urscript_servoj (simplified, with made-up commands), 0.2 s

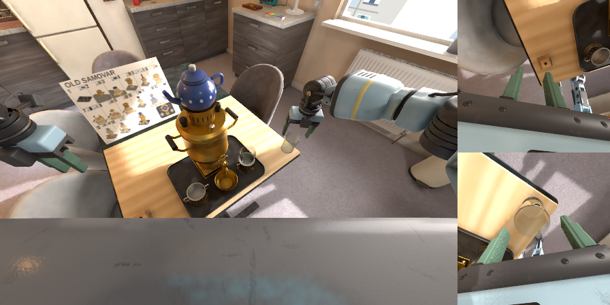R joints 107 35 -108 67 -84 72 -139, 596 -289 888, 0 0 -100, -16 -99 0, 88. L joints 129 85 -101 130 98 -96 46, 334 384 1051, 0 0 -100, 1 -100 0, 34. Torso joints 468. Base. Head 0 54. Camera 146 0 1376, 58 0 -81, 0 -100 0
right: servoj([1.8601, 0.6065, -1.8817, 1.1729, -1.4662, 1.2538, -2.4274])
right: rq_move(52)
left: servoj([2.2539, 1.4797, -1.7650, 2.2662, 1.7055, -1.6735, 0.8046])
left: rq_move(175)
set_torso([0.468])
set_base([0.000, 0.000, 0.0000])
set_head([-0.0012, 0.9502])

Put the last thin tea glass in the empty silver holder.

right: servoj([1.8345, 0.5941, -1.8823, 1.1528, -1.4741, 1.2340, -2.4311])
left: servoj([2.2535, 1.4787, -1.7650, 2.2652, 1.7055, -1.6733, 0.8045])
set_base([0.000, 0.000, 0.0001])
